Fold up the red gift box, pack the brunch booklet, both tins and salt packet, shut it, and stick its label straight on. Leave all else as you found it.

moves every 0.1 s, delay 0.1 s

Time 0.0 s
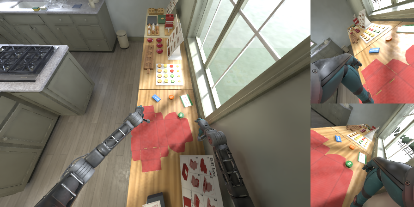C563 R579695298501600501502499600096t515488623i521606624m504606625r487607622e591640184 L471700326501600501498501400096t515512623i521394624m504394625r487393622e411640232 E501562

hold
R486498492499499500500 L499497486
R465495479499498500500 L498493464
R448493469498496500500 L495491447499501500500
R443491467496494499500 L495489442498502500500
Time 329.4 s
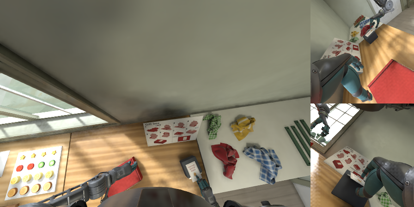C569 R576724195473564572478424560021t515522624i515572625m506543575r490540566e605629173 L457701219496599513405500469078t515500625i523407626m506407625r490460566e366598186 E500569

hold
Ri500495500
Rt500503500i500495500
Rt500503500i500495500
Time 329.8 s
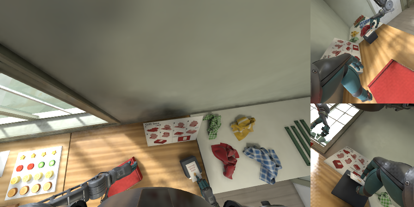C569 R577724195473564572478424560014t515526624i515567625m506543575r490540566e605629173 L457701219496599513405500469078t515500625i523407626m506407625r490460566e366598186 E500569

Rt500503500i500495500
Rt499503500i500495500
Rt500503500i501495500
Rt500503500i501495500
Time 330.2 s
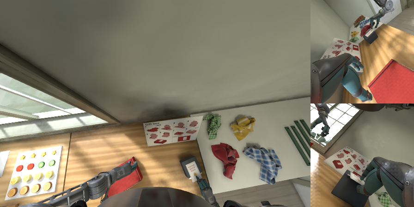C569 R577724195473564572478424560006t515530624i516560626m506543575r490540566e605629173 L457701219496599513405500469078t515500625i523407626m506407625r490460566e366598186 E500569

Rt500504500i500495500
Rt500504500i500495500
Rt500504500i501494500
Rt500504500i501495499
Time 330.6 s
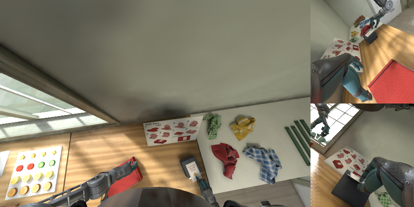C569 R577724195473564572478424560000t515534624i516555626m506543575r490540566e605629173 L457701219496599513405500469078t515500625i523407626m506407625r490460566e366598186 E500569

Rt500504500i500499499
Rt500505500
Rt500502499i500496499
Rt501505498i502490498m500500498r500500499
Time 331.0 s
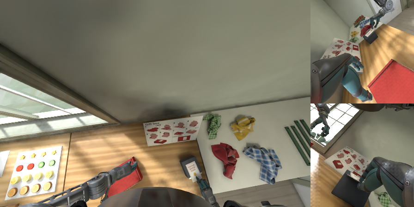C569 R577723194473565572478424561000t515536625i516555626m506543575r490540566e605629173 L457701219496599513405500469078t515500625i523407626m506407625r490460566e366598186 E500569

Rt501509497i502486496m500500497r500500497
R500498499t501511496i502487495m500500497
R501494496t500507498i501492497m500500497r500500497
R503490493m500500497r500500497
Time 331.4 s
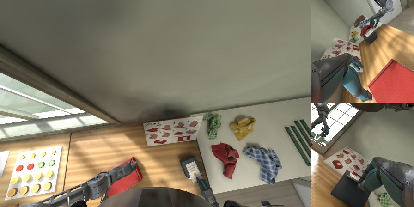C569 R577723195473564572478423560000t515538624i516552626m506543571r490540563e605629173 L457701219496599513405500469078t515500625i523407626m506407625r490460566e366598186 E500569

R504487489t501505498i502491496m500500497e512490500
R504480489t501507498i502491497m500500497r500500497
R503473494t501508498i502491497m500500497
R503468493t500508497m500500497r500501497
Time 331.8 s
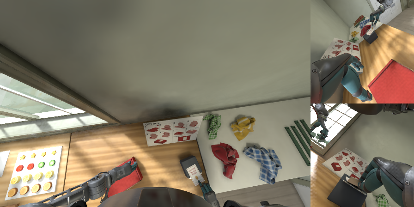C569 R578716191473565572478424561000t515539623i518550625m506544568r490540560e611624172 L457701219496599513405500469078t515500625i523407626m506407625r490460566e366598186 E500569

R503466491t501509497i501490496m500500497
R503466493t501510497r500501498
R503466493501500500500m500501498r500501498
R504466493
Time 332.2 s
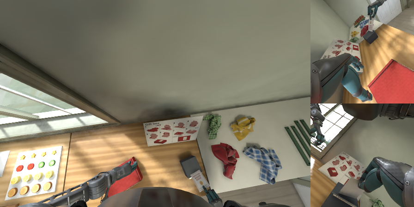C569 R579701188474565571477424561000t515539624i517549625m506544564r490542557e621612172 L457701219496599513405500469078t515500625i523407626m506407625r490460566e366598186 E500569

R503466493
R502475495
R501489497
hold
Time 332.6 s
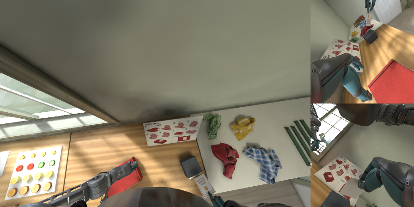C569 R582684182473565572477424560000t515539624i517550625m506545563r490542556e630599171 L458697215496599513405500469078t515500625i523407626m506407625r490460566e368594182 E500569

hold
hold
B499504500
B498514500
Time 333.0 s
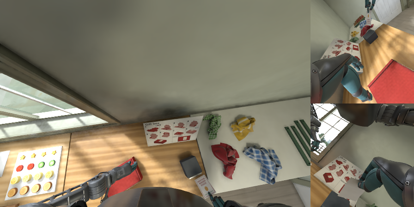C569 R580689185473564572477423560000t515539624i517550625m506545563r490542556e628603174 L457701219496599513405500469078t515500625i523407626m506407625r490460566e366598186 E500569

B496527500
B494539500
B493549501
B491556501
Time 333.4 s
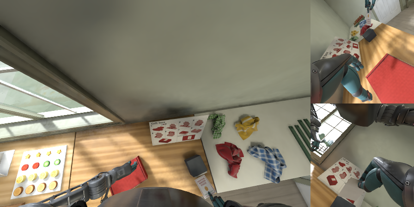C569 R576685182472564571476423560000t515539624i517550625m506545563r490542556e624600172 L452698213496599513405500468078t515500625i523407626m506407625r490460566e362595179 E500569

B490561500
B491562500
B492560500
B492555500
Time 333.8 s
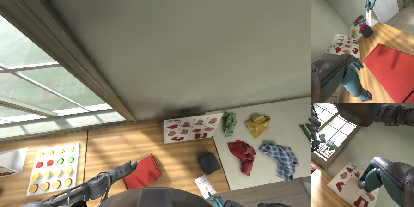C569 R576686184472564571477423560000t515539624i517550625m506545563r490542556e628600173 L453698216496599513405500468078t515500625i523407626m506407625r490460566e366595182 E500569

B492547500
B494537501
B497525501
B498512500
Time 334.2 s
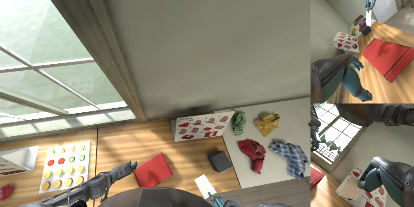C569 R581687184471564571476423559000t515539624i517550625m506545563r490542556e631602175 L456699213495599513406500466078t515500625i523407626m506407625r490460566e369597178 E500569

Rt502510496r500501500
hold
hold
hold
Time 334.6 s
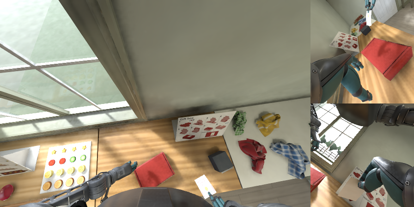C569 R579684183473564572477423560000t515539623i517550625m506545563r490543556e627598172 L456696216496599513405500469078t515500625i523407626m506407625r490460566e365594183 E500569

hold
hold
R477501506500499500500
R454502512500497500500
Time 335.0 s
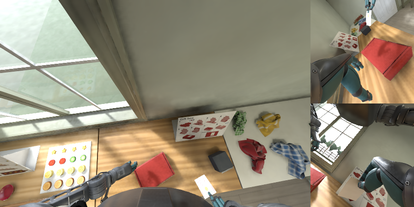C569 R579684183473564572477423560000t515539623i517549625m506545563r490543556e628598172 L456696216496599513405500469078t515500625i523407626m506407625r490460566e365594183 E500569

R444502515500497500500
R446502515500497500500
R446502514500497500500
R446502514500497500500t503510497
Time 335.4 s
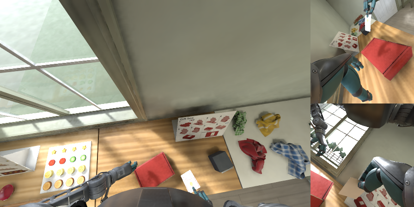C569 R555685190470564571475423559000t515539623i517549625m506545563r490543556e624603170 L456696216496599513405500469078t515500625i523407626m506407625r490460566e365594183 E500569

R447502514500496501500
R448502514500496501500e483519497
R450504513500497500500e481521497
R453506512500497500500e479520496
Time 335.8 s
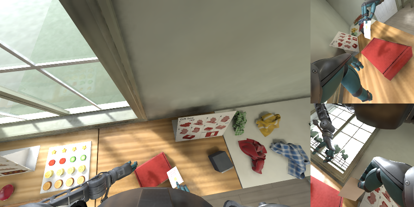C569 R531688195467564569472423558000t516539624i517549625m506545563r490543556e616612166 L455698216496599513405500469078t515500625i523407626m506407625r490460566e365596183 E500569

R456508512500497500500e477520496
R458510511499497500500e476519498
R459511510499497500500
R463509509
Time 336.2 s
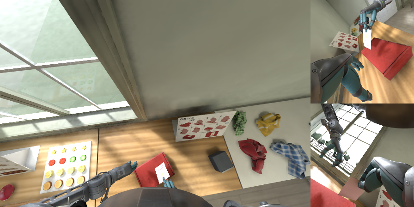C569 R510691201464564568470423557000t516539624i517549625m506545563r490543556e604621166 L456696216496599513405500469078t515500625i523407626m506407625r490460566e365593183 E500569

R477506506
R492502502500499500500
hold
hold
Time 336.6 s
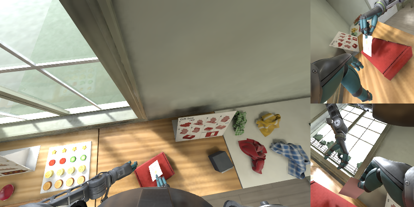C569 R504695202464564567469423556000t516539624i517549625m506545563r490543556e598626164 L455698216496599513405500469078t515500625i523407626m506407625r490460566e365596183 E500569

hold
hold
R501500500
hold
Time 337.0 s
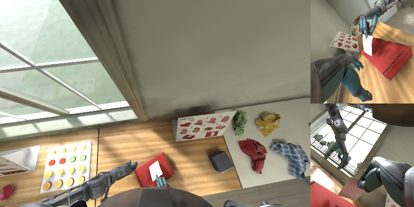C569 R504695202463564567469423556000t516539624i517549625m506545563r490543556e599626164 L455698216496599513405500469078t515500625i523407626m506407625r490460566e365596183 E500569

R501500500
hold
hold
hold
R500502500500503496500
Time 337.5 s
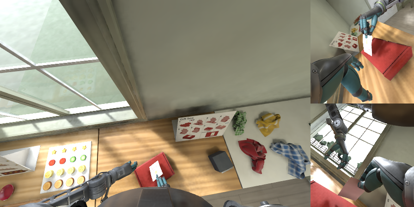C569 R504695202463564567469423556000t516539624i517549625m506545563r490543556e599626164 L455698216496599513405500469078t515500625i523407626m506407625r490460566e365596183 E500569

R500504500501506492500
R499504499501508491500
R499504499501507491500
R499503499500504494500
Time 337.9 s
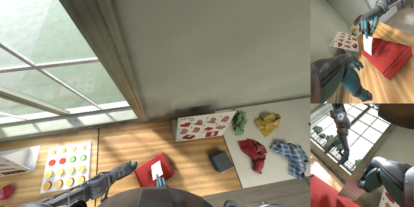C569 R504696202478567571465427559000t516539624i517549625m506545563r490543556e594626160 L455698216496599513405500469078t515500625i523407626m506407625r490460566e365596183 E500569

R500501500500502498500
hold
hold
R500497500
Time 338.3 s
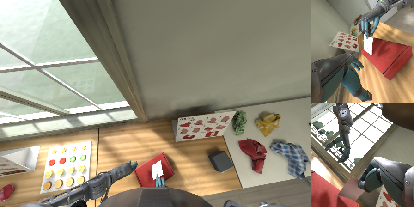C569 R504697202481567571465427559000t516539624i517549625m506545563r490543556e592626159 L455698216496599513405500469078t515500625i523407626m506407625r490460566e365596183 E500569

R500494500500500502500
R501495500499500505500
R501499500498500509500
R501501501497500512500
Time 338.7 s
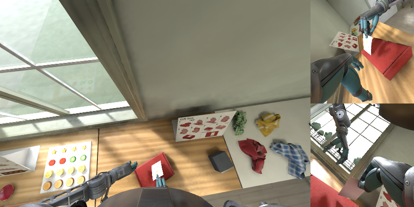C569 R504695202477567571469426560000t516539624i517549625m506545563r490543556e594625159 L455698216496599513405500469078t515500625i523407626m506407625r490460566e365596183 E500569

R502502501497500512500
R502502500497500512500
R501502499497500512500
R500501500498500508500
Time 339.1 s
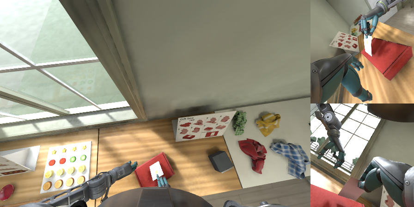C569 R505696202465565568483424563000t516539624i517549625m506545563r490543556e595626161 L455698216496599513405500469078t515500625i523407626m506407625r490460566e365596183 E500569

hold
hold
R500506501t504510497i501491497
R500511502
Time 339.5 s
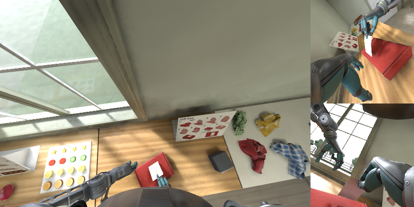C569 R504696202462564567486425564000t516539624i517550625m506545563r490543556e595627162 L455698216496599513405500469078t515500625i523407626m506407625r490460566e365596183 E500569

R500513501
R500512499
R501511496e495506504
R503510494
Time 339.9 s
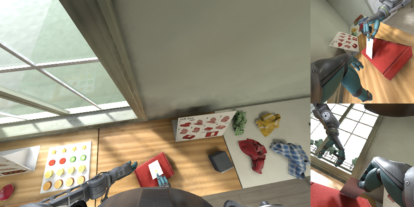C569 R504701202462564567487424564000t516539624i517549625m506545563r490543556e592629163 L455698216496599513405500469078t515500625i523407626m506407625r490460566e365596183 E500569

R504509494
R503509493
R503510494
R503510495
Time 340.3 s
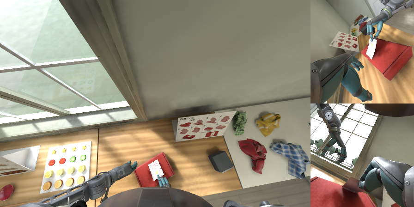C569 R507704199462564567486424564000t516539624i517549625m506545563r490543556e590629165 L456696216496599513405500469078t515500625i523407626m506407625r490460566e365593183 E500569

R503511495
R502511495
R502511495
R502511496
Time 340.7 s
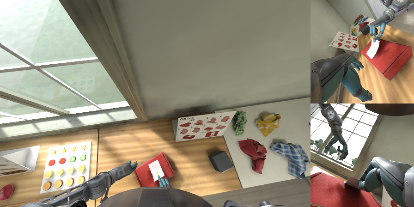C569 R508708198462564567486424564000t516539624i517549625m506545563r490543556e588630165 L456696216496599513405500469078t515500625i523407626m506407625r490460566e365593183 E500569

R502511497
R501511498
R501507499
Rt502511496
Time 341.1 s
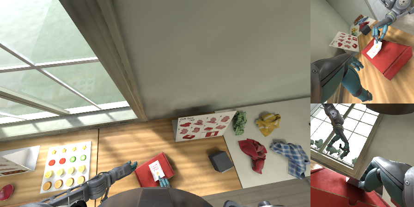C569 R509713196462564567486424564000t516539624i517549625m506545563r490543556e584632166 L456696216496599513405500469078t515500625i523407626m506407625r490460566e365593183 E500569

hold
hold
R500501501497498495500t501505498i501496498
R500502502495495491500t500499500i500499500
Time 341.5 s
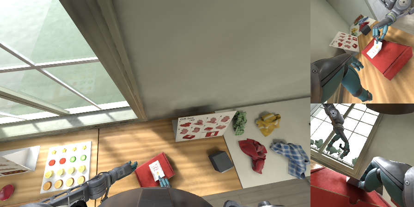C569 R509713196462564567485425564000t516539624i517549625m506545563r490543556e584632166 L456696216496599513405500469078t515500625i523407626m506407625r490460566e365593183 E500569

R500501502494494490500t500498500i499502500
R500501502494494490500t500496500i499504501
R499501502493494490500t499489500i498514500m500499503r500499502
R499502503492495490500t499474500i498523500m500499505r500498506
